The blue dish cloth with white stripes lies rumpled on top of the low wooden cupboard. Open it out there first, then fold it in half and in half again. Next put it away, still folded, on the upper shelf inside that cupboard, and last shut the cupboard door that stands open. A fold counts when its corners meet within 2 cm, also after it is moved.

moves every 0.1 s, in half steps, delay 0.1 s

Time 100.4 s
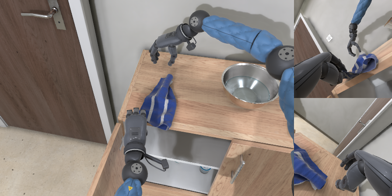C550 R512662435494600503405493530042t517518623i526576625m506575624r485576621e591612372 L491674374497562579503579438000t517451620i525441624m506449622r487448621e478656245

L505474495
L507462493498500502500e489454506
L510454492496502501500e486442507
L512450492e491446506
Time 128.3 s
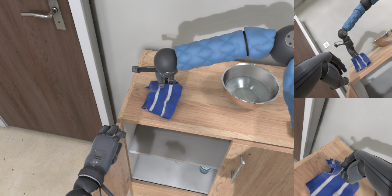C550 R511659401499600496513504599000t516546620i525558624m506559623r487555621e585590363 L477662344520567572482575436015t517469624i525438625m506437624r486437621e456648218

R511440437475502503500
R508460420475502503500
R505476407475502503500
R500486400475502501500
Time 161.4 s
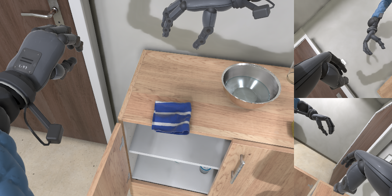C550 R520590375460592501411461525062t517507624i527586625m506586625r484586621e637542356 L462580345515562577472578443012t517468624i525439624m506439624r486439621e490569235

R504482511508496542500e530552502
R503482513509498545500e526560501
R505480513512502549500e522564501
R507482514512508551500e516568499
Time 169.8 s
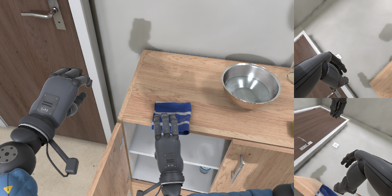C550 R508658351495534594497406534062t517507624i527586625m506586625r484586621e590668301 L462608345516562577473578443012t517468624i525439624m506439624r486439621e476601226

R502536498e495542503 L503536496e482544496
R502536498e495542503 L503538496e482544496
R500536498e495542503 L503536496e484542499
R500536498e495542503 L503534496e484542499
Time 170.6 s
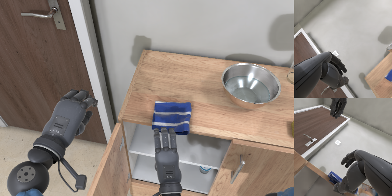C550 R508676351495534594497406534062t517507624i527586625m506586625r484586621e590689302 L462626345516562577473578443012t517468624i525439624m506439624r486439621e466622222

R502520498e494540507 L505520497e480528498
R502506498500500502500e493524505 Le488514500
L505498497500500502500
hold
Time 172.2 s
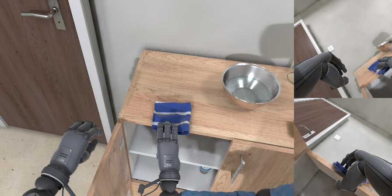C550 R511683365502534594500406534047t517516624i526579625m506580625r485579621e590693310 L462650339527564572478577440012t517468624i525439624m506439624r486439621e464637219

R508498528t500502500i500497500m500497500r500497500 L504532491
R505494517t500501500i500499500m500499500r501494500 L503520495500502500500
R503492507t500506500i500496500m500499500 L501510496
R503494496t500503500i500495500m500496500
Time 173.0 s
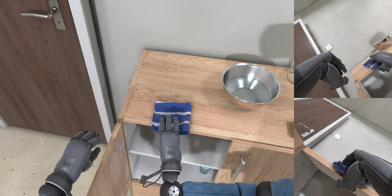C550 R512682370501534594501406534036t517520623i526572625m506573625r485572621e591692313 L462658338529564571477577440012t517468624i525439624m506439624r486439621e466641219

R500494490t500503500i499495500m500495500
R501492494t500507500i500495500m500489501r500495500
R501490496t500502500i500496500r500495500
R501490496t500503500i500495500m500495500
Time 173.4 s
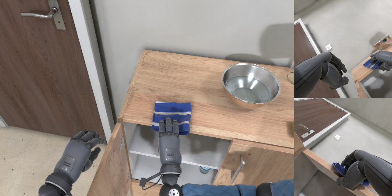C550 R512681368501534594501406534026t517526623i525567625m506568625r486567621e591692312 L462658338529564571477577440012t517468624i525439624m506439624r486439621e466641219

R501490496t500503500m500498499
R501490496r500499500
Rt499500500m500499500r500498500
Rt500505499i500496499m500497500r501493500
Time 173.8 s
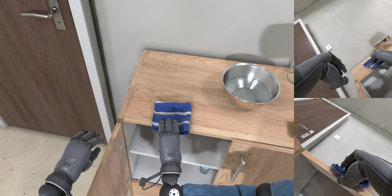C550 R512679368501534594501406534016t517530623i525562625m506563624r486563621e591693312 L462658338529564571477577440012t517468624i525439624m506439624r486439621e466641219

Rt500501500i500498500m500499500r500498500
R502496498t500504500i500495500m500495500r500495500
Rr500495500
Rt500503500i500495500m500496500
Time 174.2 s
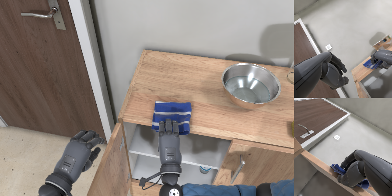C550 R512679368501534594501406534012t517532623i525560625m506560624r486559621e591693312 L462658338529564571477577440012t517468624i525439624m506439624r486439621e466641219

R500498498t500503500i500495500m500495500r500494500
Rt500504500i500495500m500495500r500494500
Ri499494500m500495500r501494500
Rt500505500i499494499m500494499
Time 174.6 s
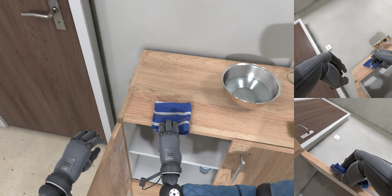C550 R512679368501534594501406534004t517535623i524555625m506555625r487553622e591693312 L462658338529564571477577440012t517468624i525439624m506439624r486439621e466641219

Rt500505500i499493498m500494499r500495499
Rt500507500i500496499m500493499
Rt501507498i500494498m500497498 L502498498
Rt501514496i499490497m500494497r500495498
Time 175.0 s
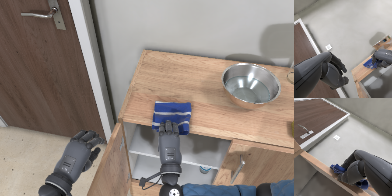C550 R512678368501533594501406533002t516535625i524553626m506553626r487551623e591692312 L462658337529564571477577440012t517468624i525439624m506439624r486439621e466641219

Rt502520493i499486495m500491496r500495497
Rt502521493i499485494m500491496
hold
hold
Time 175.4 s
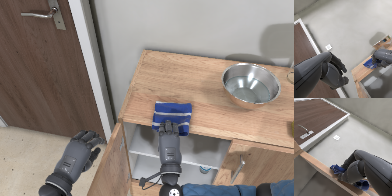C550 R512678368501533594501406533000t516536624i524552625m506553626r487549621e590692312 L462658337529564571477577440012t517468624i525439624m506439624r486439621e466641219

R502504498
hold
R502506498r500497499
hold
R501506496
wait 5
L500498498
hold
hold
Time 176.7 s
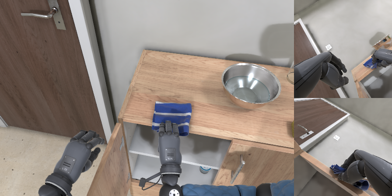C550 R512678367501533594501406533000t516537624i524553626m506553626r487550622e590693312 L462658338529564571477577440012t517468624i525439624m506439624r486439621e466641219

hold
R501502496
R502498492
R499494484496500499500
R497492473
R496492462r500498499
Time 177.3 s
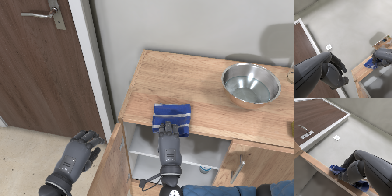C550 R512678365502535594500406535000t516537624i524552625m506552626r487547621e590693310 L462658338529564571477577440012t517468624i525439624m506439624r486439621e466641219

R497494456t502514495i499489496m500493497e489502485
R497496465t502510497i499491497m500495498r500501500
R497496477
R500496488
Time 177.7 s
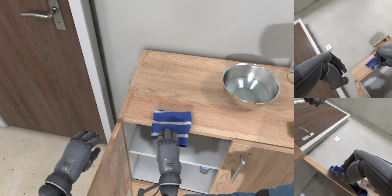C550 R511677357501535594500406535000t516536624i524551625m506551626r487546620e589694307 L462658338529564571477577440012t517468624i525439624m506439624r486439621e466641219

hold
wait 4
R500498500
hold
hold
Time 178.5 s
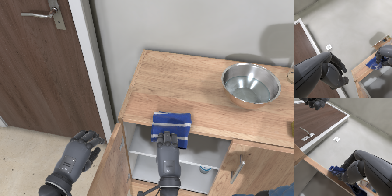C550 R510677357502535594500406535000t516536624i524551625m506551626r487547620e589694307 L462658338529564571477577440012t517468624i525439624m506439624r486439621e466641219

hold
R502498492t502513496i499491497m500495497
R501498486
R499500475
R497500467
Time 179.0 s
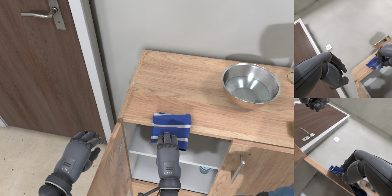C550 R510677355502535594500406535000t516536624i524551625m506551625r487547620e588694306 L462658338529564571477577440012t517468624i525439624m506439624r486439621e466641219

R496502460
R496506458498500502500
R499518465
R501532476498500500500
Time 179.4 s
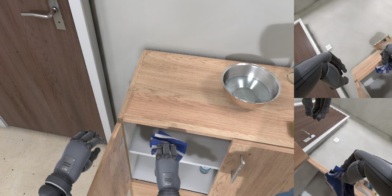C550 R509679346501536593501407536000t516536624i524551625m506551625r487547620e587694301 L462658338529564571477577440012t517468624i525439624m506439624r486439621e466641219

R502548488496500499500e499502494
R504558499494500501500e500500498
R508560512494500501500e502500500
R510556520494502501500e502500502 L502496498
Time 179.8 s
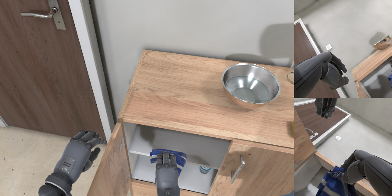C550 R510692345501539592501408539000t516536624i524551625m506551625r487547620e588695299 L462658338529564571477577440012t517468624i525439624m506439624r486439621e466641219

R510550531
R510542539496502501500
R512532543494502501500
R510524541
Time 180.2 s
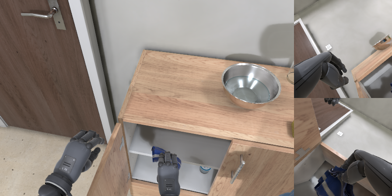C550 R512702352503542591502409542000t516536624i524551625m506551625r487547620e589695300 L462658338529564571477577440012t517468624i525439624m506439624r486439621e466641219

R508514532498500500500
R506508522
hold
hold
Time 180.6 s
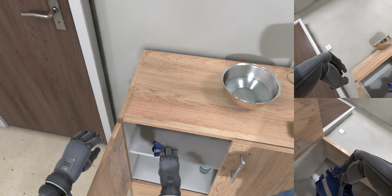C550 R513705359503543590502410543000t516536624i524551625m506551625r487547620e590695303 L462658338529564571477577440012t517468624i525439624m506439624r486439621e466641219

R500496498
hold
hold
hold
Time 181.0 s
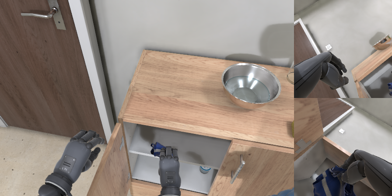C550 R513705359503543590502410543000t516536624i524551625m506551625r487547620e590695303 L462658338529564571477577440012t517468624i525439624m506439624r486439621e466641219

hold
hold
hold
hold
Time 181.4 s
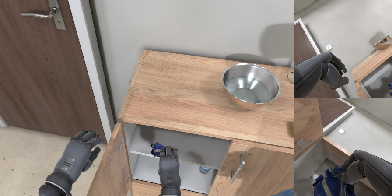C550 R513705359503543590502410543000t516536624i524551625m506551625r487547620e590695303 L462658338529564571477577440012t517468624i525439624m506439624r486439621e466641219

hold
hold
hold
hold
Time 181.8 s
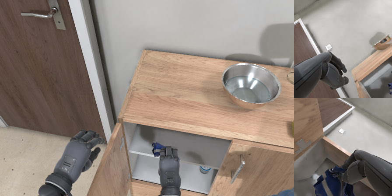C550 R513705359503543590502410543000t516536624i524551625m506551625r487547620e590695303 L462658338529564571477577440012t517468624i525439624m506439624r486439621e466641219

hold
hold
hold
hold
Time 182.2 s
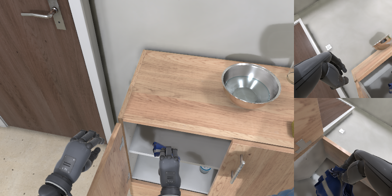C550 R513705359503543590502410543000t516536624i524551625m506551625r487547620e590695303 L462658338529564571477577440012t517468624i525439624m506439624r486439621e466641219

hold
R505496507500502500500
R507496518498504500500
R512496533498508500500
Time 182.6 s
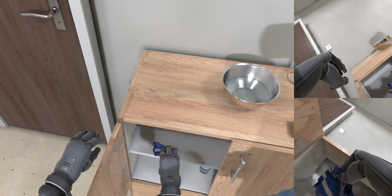C550 R514705361504544590502410544000t516536624i524551625m506551625r487547620e590694304 L462658338529564571477577440012t517468624i525439624m506439624r486439621e466641219

R515496546498512500500e489494522
R519498557498512500500e488492528
R522498564498514502500e488492528
R522498564498514502500
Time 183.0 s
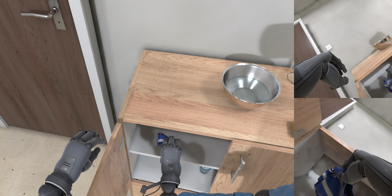C550 R517706371511545588505411545000t516536624i524551625m506551625r487547620e589693307 L462658338529564571477577440012t517468624i525439624m506439624r486439621e466641219

R522498562498512500500
R520500559500510500500
R519500557500508500500
R517500557498508502500
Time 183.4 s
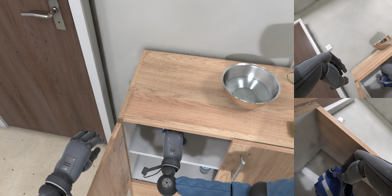C550 R522706385519546587510411545000t516536624i524551625m506551625r487547620e586692313 L462658338529564571477577440012t517468624i525439624m506439624r486439621e466641219

R517502555498508502500
R517504548500508500500
R514508542500506500500
R510514531498504502500
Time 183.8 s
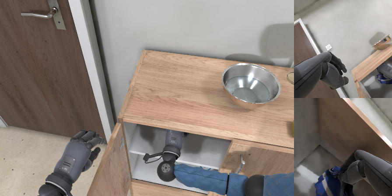C550 R525708397524547585513412545000t516536624i524551625m506551625r487547620e584690317 L462658338529564571477577440012t517468624i525439624m506439624r486439621e466641219

R505518517498502502500e485492513
R499524504496500501500
R497528495496498501500
R492530488496496501500
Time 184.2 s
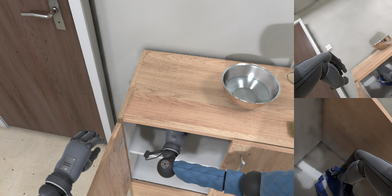C550 R526713400525549583514413547000t516536624i524551625m506551625r487547620e582689320 L462658338529564571477577440012t517468624i525439624m506439624r486439621e466641219

R491530486496496501500
R491526486496496501500
R490520488496496501500
R493514493
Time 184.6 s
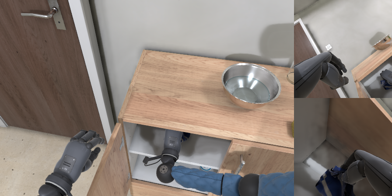C550 R523721397521553582513415551000t516536624i524551625m506551625r487547620e579689317 L462658338529564571477577440012t517468624i525439624m506439624r486439621e466641219

R497508493498498502500
R499502496
hold
hold
hold
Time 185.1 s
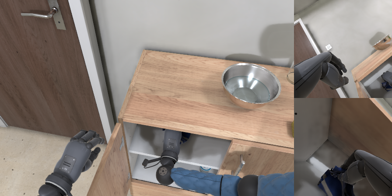C550 R523722397520554582513416552000t516536624i524551625m506551625r487547620e578689317 L462658338529564571477577440012t517468624i525439624m506439624r486439621e466641219

R499500496500498500500
R497504493498496500500
R496510491498494500500
R494516489496492499500
R491522486496490501500
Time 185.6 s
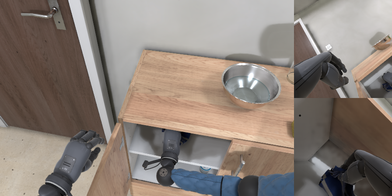C550 R522724396518554582512416553000t516536624i524551625m506551625r487547620e579689316 L462658338529564571477577440012t517468624i525439624m506439624r486439621e466641219

R489524483496490501500
R489524483494490501500
R491524484494490501500
R493520484496490501500
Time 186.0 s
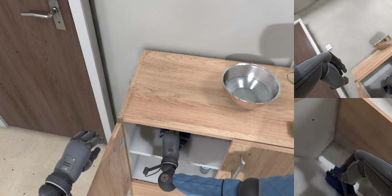C550 R519730393512558581508418557000t516536624i524551625m506551625r487547620e579690315 L462658338529564571477577440012t517468624i525439624m506439624r486439621e466641219

R493518484496490501500
R495514485496492501500
R497510487498494500500
R496504491498496500500
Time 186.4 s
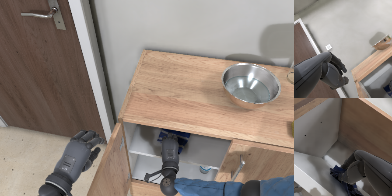C550 R517735390506561579504420560000t516536624i524551625m506551625r487547620e580691313 L462658338529564571477577440012t517468624i525439624m506439624r486439621e466641219

R499502494498496500500
hold
hold
R500496500
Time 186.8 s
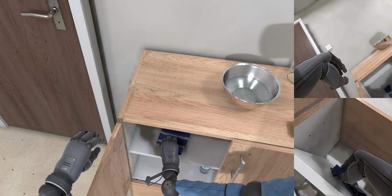C550 R517737388504561579502421561000t516536624i524551625m506551625r487547620e581691313 L462658338529564571477577440012t517468624i525439624m506439624r486439621e466641219

hold
hold
R502498500
R504498501500500502500
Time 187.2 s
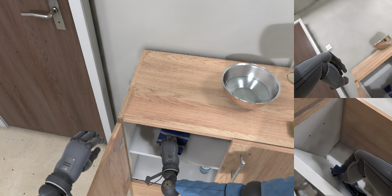C550 R517737388504561579502421561000t516536624i524551625m506551625r487547620e581691313 L462658338529564571477577440012t517468624i525439624m506439624r486439621e466641219

R507500504
R509502506500502502500
R507502504
R506502501t502514496m500495498
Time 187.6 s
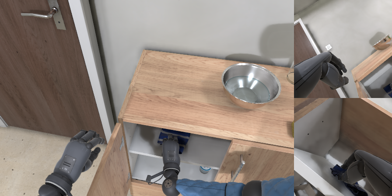C550 R518737389504562579504421562000t516536624i524551625m506551625r487547620e581691313 L462658338529564571477577440012t517468624i525439624m506439624r486439621e466641219

Rt502516495i499489496
Rt502518494i499488495m500494497
Rt503519493i499487495m500493497r500499500
Rt503521492i499486494m500492496
R504500501t503522492
Rt502515494i499491496m500497497r500504500
R504498503t501503498i500503499m500506499r499511501
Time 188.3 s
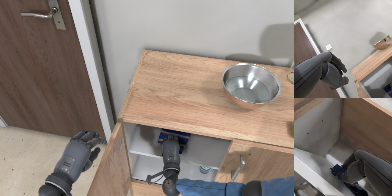C550 R518737390504562579504421562000t516537624i524552625m506551626r487546620e581691313 L462658338529564571477577440012t517468624i525439624m506439624r486439621e466641219

R504498503502500498500t501494499i501511500m500511499r499515501
R504494503t501492500i501514501m500511500r499510500e496494511
R502492502t501490500i501511499m500508500r499508500
R502494502502500500500t500491501i500504499m500503500
